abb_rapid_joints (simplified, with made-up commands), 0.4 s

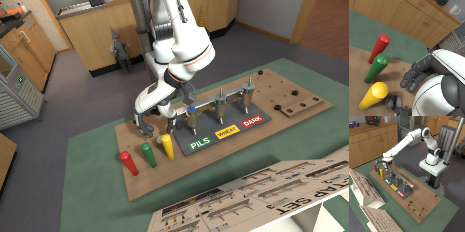R joints 9 34 84 -64 91 91, 627 -231 87, 0 0 -100, -41 -91 0, 45, tips 21 34 176, 34 100 178, 9 100 178, -14 57 94, -30 55 85. Torso joints 462. Base. Camera 1019 -262 518, -69 16 -70, 36 92 -14
MoveAbsJ [9.4,33.6,84.2,-63.9,91.1,91.3], v10, fine, tool0;
g_MoveTo 44.7;
Set_thumb [20.7,33.6,176.3];
Set_index [33.8,99.7,178.5];
Set_middle [8.6,99.5,177.6];
Set_ring [-14.3,57.2,93.6];
Set_little [-30.2,55.2,84.7];
Set_torso [462.2];
Set_base [0.0,0.0,0.0];

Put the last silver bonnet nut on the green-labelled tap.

MoveAbsJ [9.5,34.9,84.9,-63.4,89.1,93.9], v50, fine, tool0;
g_MoveTo 45.0;
Set_thumb [20.9,33.6,176.3];
Set_index [34.2,99.4,178.5];
Set_middle [8.6,99.4,177.6];
Set_ring [-14.4,57.3,93.1];
Set_little [-29.8,55.3,84.5];
